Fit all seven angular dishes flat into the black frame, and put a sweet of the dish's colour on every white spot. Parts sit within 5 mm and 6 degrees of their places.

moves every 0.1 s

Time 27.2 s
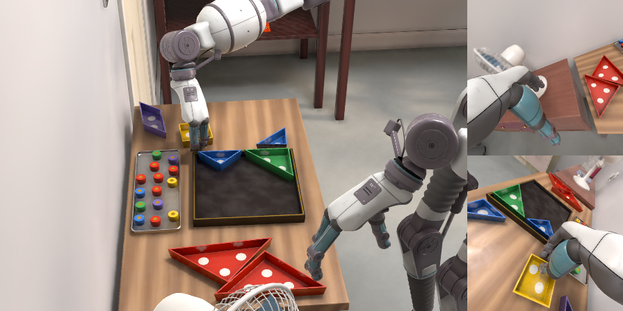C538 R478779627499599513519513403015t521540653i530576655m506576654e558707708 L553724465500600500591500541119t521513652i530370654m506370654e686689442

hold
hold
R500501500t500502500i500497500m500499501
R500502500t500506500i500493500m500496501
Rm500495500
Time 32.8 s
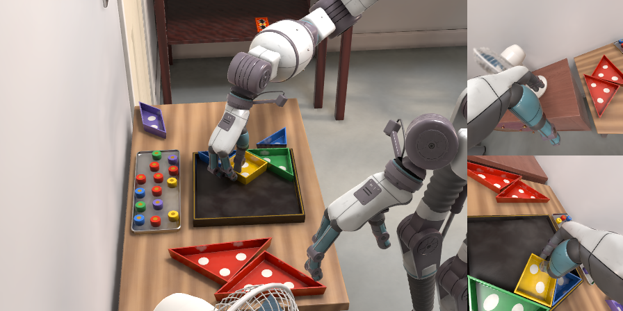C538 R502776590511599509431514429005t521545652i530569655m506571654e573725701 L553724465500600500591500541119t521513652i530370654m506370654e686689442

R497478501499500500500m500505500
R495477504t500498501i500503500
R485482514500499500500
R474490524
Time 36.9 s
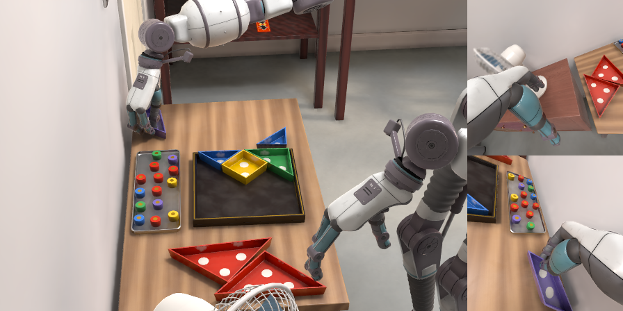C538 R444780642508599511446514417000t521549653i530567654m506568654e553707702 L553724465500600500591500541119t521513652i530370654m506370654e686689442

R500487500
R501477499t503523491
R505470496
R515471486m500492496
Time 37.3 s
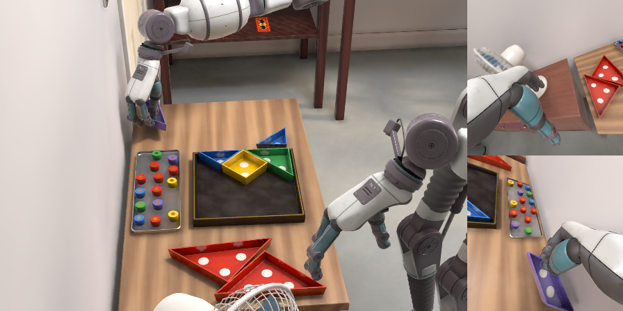C538 R445771641508599511446514417000t521549653i530566654m506568654e554705705 L553724465500600500591500541119t521513652i530370654m506370654e686689442

R528478475500501499500
R539487465500502499500
R544492460500502500500
R546497458500502500500
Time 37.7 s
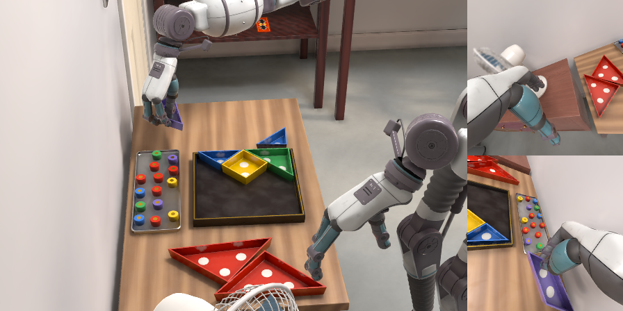C538 R460765628508599511445514418000t521549653i530566654m505568654e559706710 L553724465500600500591500541119t521513652i530370654m506370654e686689442

R547499457500503500500
R547500457500503499500
R547500457500503499500
R546500457500503499500
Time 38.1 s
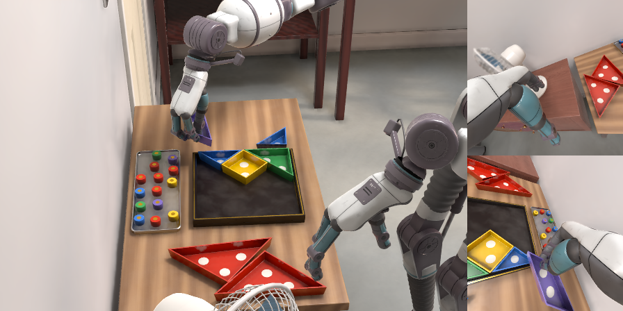C538 R480764610509599512441514420000t521549653i530566654m505568654e564711710 L553724465500600500591500541119t521513652i530370654m506370654e686689442

R546500457499503500500
R547500458500503500500
R548500457500502499500
R546499457500502499500
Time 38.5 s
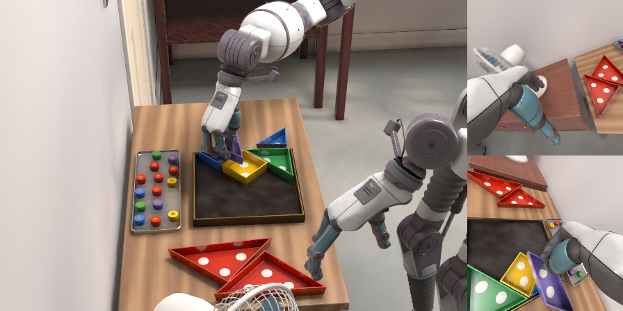C538 R500764592509599511438514423000t521549653i530566654m505568654e568719704 L553724465500600500591500541119t521513652i530370654m506370654e686689442

R547500457500503499500
R547501458
R546501459500502500500
R540502463
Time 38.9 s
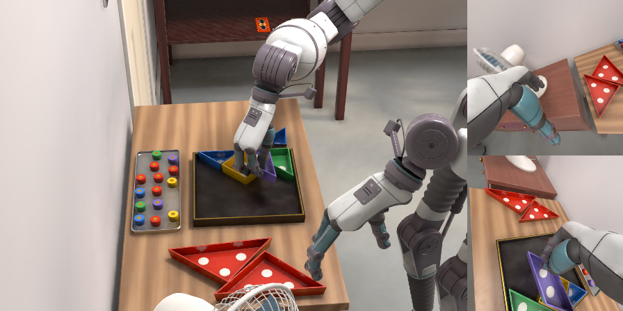C538 R520765574510599510435514425000t521549653i530566654m505568654e571728693 L553724465500600500591500541119t521513652i530370654m506370654e686689442

R534504469
R523506478
R514507487
R506504495
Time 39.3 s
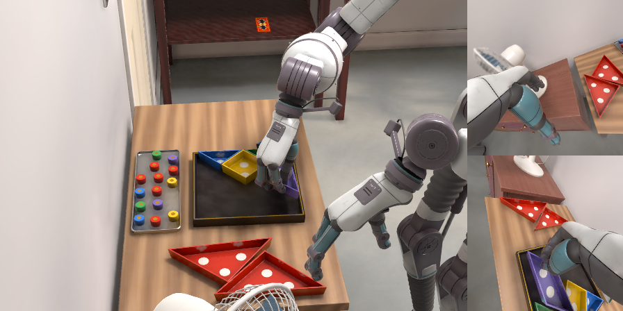C538 R530767564510599510435514426000t521549653i530566654m505568654e574734685 L553724465500600500591500541119t521513652i530370654m506370654e686689442

hold
R500500500
R500500500500501500500
Ri499484493m501493497
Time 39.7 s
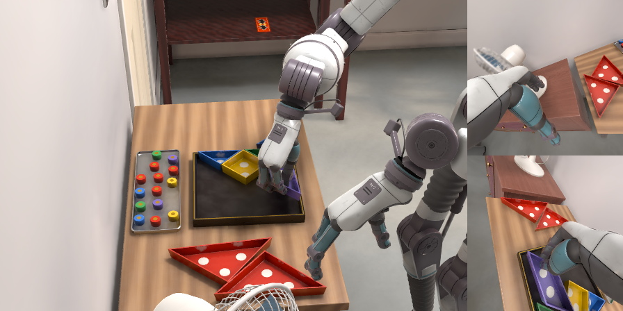C538 R531767564510599510434514426000t521549653i530566654m505568654e575734685 L553724465500600500591500541119t521513652i530370654m506370654e686689442

hold
R500501500
R500504498501502500500
R500507496502505500500
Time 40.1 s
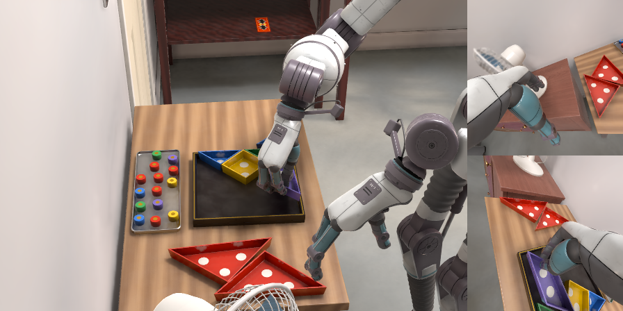C538 R531768563510599510433514427000t521549653i530566654m506568654e575734684 L553724465500600500591500541119t521513652i530370654m506370654e686689442

R500509497502504500500
R500510499
R500509502
R500508503
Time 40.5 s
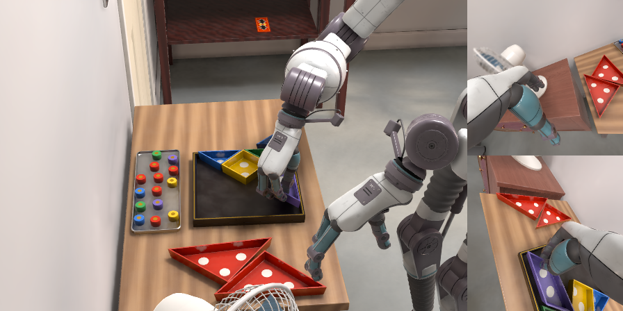C538 R531772563511599512431516430000t521549653i530566654m506568654e577736683 L553724465500600500591500541119t521513652i530370654m506370654e686689442

R500508502
R500509501
R500508500
R500507500
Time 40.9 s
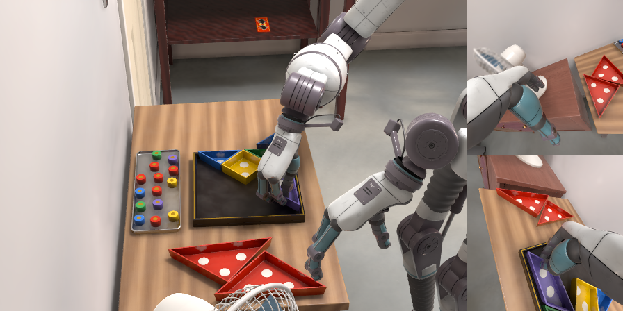C538 R531776564510599512431516430000t521549653i530566654m506568654e578736683 L553724465500600500591500541119t521513652i530370654m506370654e686689442

R500505500
hold
hold
R501500500
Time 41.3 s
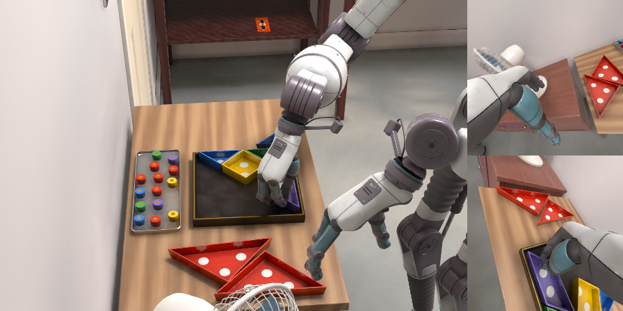C538 R531777563510599511431515429000t521549653i530566654m506568654e578737684 L553724465500600500591500541119t521513652i530370654m506370654e686689442

hold
R500500500
Rt503517494i499488495m500494498
R500501500t501506498i500496498m500498499
Rt500499500i500501500m500501500
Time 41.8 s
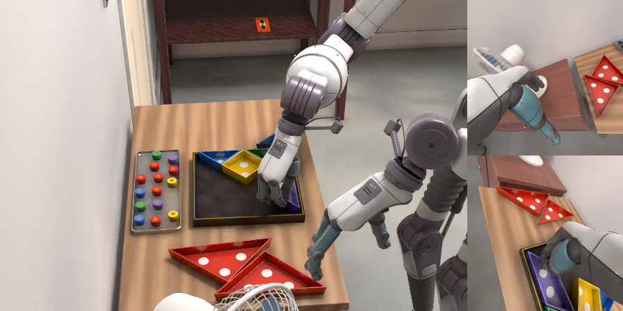C538 R531777563510599511431515429000t521548653i530566654m506568654e579737684 L553724465500600500591500541119t521513652i530370654m506370654e686689442

hold
Ri500501500m500501500
Rt500500499m500501500
R500499500t500497500i500503500m500503500
R500493500t500492500i500507500m500507500
R499485500i500507500m500506500
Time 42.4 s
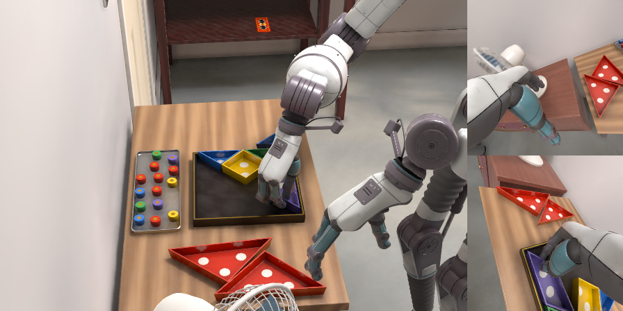C538 R531776563510599512431516430008t521544653i530571654m506573654e578737683 L553724465500600500591500541119t521513652i530370654m506370654e686689442

R498479499t500496500m500503500
R497478496
R490483487501499499500
R482489476
